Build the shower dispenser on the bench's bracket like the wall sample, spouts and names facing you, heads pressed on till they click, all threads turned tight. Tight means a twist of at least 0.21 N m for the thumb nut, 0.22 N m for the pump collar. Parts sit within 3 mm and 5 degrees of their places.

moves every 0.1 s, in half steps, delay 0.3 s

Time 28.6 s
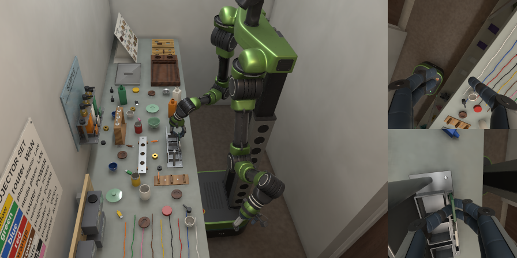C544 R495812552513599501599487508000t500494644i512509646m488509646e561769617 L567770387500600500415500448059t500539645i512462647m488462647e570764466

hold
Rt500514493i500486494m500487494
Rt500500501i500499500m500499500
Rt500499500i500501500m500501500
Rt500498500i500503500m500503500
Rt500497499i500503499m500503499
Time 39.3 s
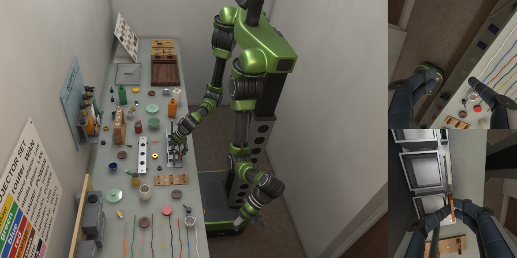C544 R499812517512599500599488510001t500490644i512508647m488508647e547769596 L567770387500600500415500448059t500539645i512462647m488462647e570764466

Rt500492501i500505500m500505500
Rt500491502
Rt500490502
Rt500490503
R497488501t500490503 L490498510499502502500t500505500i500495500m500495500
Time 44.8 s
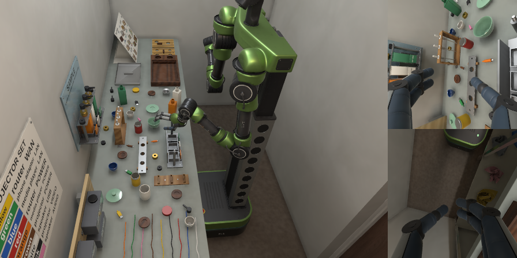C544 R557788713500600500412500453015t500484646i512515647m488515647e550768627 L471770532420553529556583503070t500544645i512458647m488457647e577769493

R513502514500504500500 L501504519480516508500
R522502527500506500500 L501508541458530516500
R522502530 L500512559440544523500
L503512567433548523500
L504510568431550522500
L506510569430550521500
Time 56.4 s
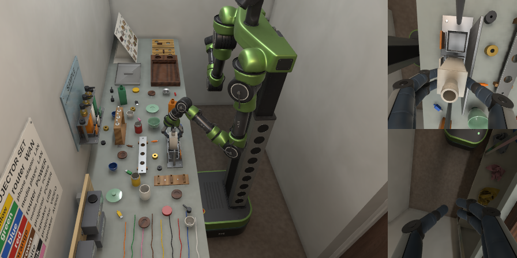C544 R560788717500600500411500455015t500484646i512515647m488515647e550767631 L487795533507600501401508490042t500529644i512470646m488470646e570770494

Lt500492499i500507499m500507499
Lt500501500i500499500m500499500
Lt500502500i500498500m500498500
Lt500503500i500497500m500497500
L501500498t500503500i500496500m500496500
Lt500506500i500495500m500495500
Lt500505501m500497500
Li500498500m500498500
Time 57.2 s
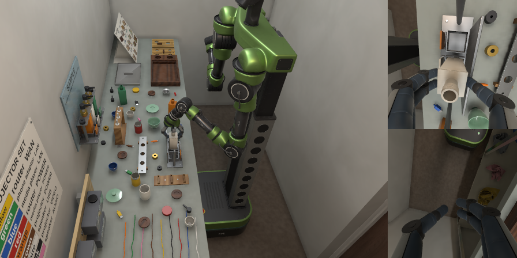C544 R560788717500600500411500455015t500484646i512515647m488515647e550767630 L487795533507600501401507490048t500532645i512467647m488467646e570770494

hold
L501496498
L501476498
L501452498
L501428498
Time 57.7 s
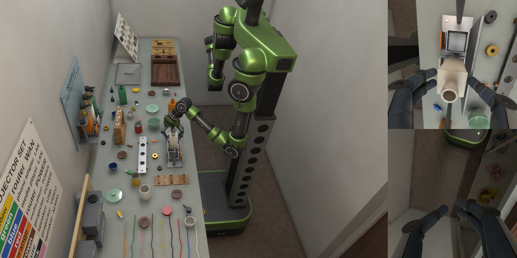C544 R560788717500600500411500455015t500484646i512515647m488515647e550767631 L487795533507600501401508490058t500538645i512463647m488463646e570770494

L503416499500502500500
L502418510500504500500
L500426525500506500500t500504500i500496500m500496500
L498436555500508500500t500506500i500494500m500494500
L497446582499512502500
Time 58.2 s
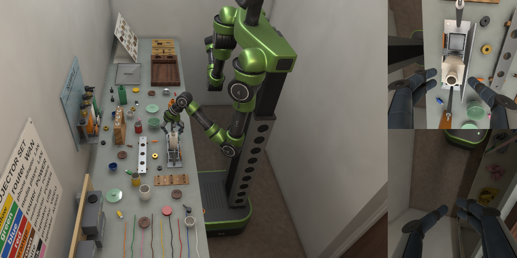C544 R560788717500600500411500455015t500484646i512515647m488515647e550767631 L487782534507600501401507490058t500538645i512463647m488463646e564770497

L494454613499516502500
L493460637500518500500
L493466653500518500500i500499500
L492472659502518501500
L493478662502518501500
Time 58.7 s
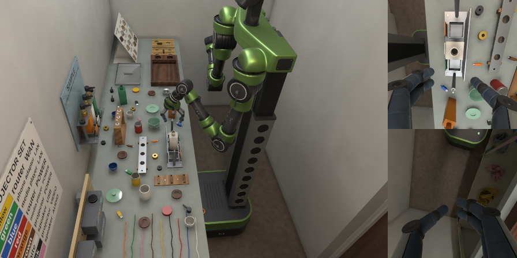C544 R560788717500600500411500455015t500484646i512515647m488515647e550767630 L486772550506600500400506499069t500543645i512458646m488458646e552769507

L493482662502520501500
L493488662502520501500
L494494660502520501500
L494502651502518501500
L494512635501516503500
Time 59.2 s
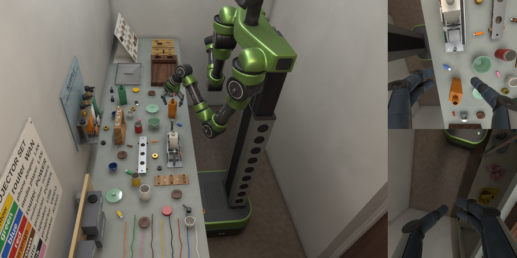C544 R560788717500600500411500455015t500484646i512515647m488515647e550767630 L484768582506600499401506511069t500544645i512457646m488458646e541762527

L495526602501514503500
L498538572504510502500
L499554540
L501562519
L502564505502502501500
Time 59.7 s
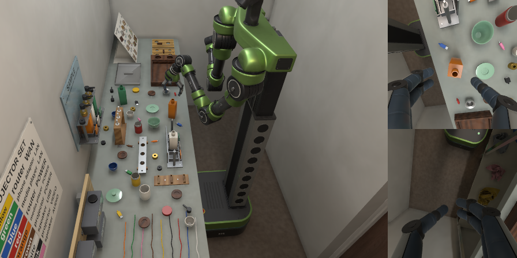C544 R560788717500600500411500455015t500484646i512515647m488515647e550767630 L483772609505600498403506522069t500544645i512457646m488458646e538755540

L502556501
L501540498
L501524498
hold
hold
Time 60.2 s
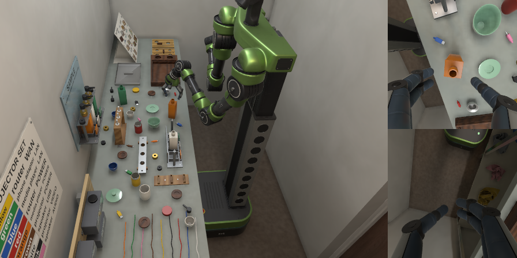C544 R560788717500600500411500455015t500484646i512515647m488515647e550767630 L483783610505600499403505524069t500544645i512457646m488458646e539757538

hold
hold
L502518496500502500500
L502538496
L502556496
L504562497
